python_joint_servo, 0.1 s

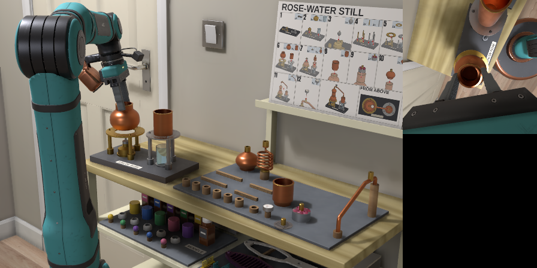R joints -51 -13 111 -12 83 -83, 384 325 176, 15 -15 -98, -70 -72 0, 50. Camera -443 -1133 598, 58 76 -29, 80 -61 0
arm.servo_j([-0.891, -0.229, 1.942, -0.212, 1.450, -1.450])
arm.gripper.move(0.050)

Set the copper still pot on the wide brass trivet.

arm.servo_j([-0.890, -0.228, 1.949, -0.212, 1.443, -1.449])
arm.gripper.move(0.040)
